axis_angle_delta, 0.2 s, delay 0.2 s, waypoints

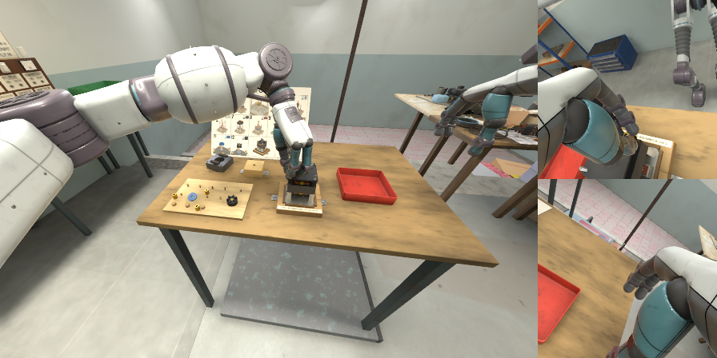R 727 -449 220, -1 0 -100, 100 -5 -1, 90, tips 22 3 153, 34 113 155, 9 113 154. L 668 -20 140, 1 -1 -100, 80 60 0, 0, tips 21 -50 152, 33 -69 154, 8 -71 154. Base. Head 4 38. Camera 265 7 420, 79 6 -61, 7 -100 0

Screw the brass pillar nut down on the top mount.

right position: -0.1 0.0 0.0; rotation: 0.00 -0.85 -0.52 0.9; gripper: 9.0; thumb: 0.0 0.0 0.0; index: 0.0 0.0 0.0; middle: 0.0 0.0 0.0
left position: 0.0 -0.5 0.0; rotation: 0.02 0.00 -1.00 49.8; thumb: 0.0 -0.5 -0.1; index: 0.0 0.3 -0.1; middle: 0.0 0.3 -0.1
base: 0.0 0.0 0.0
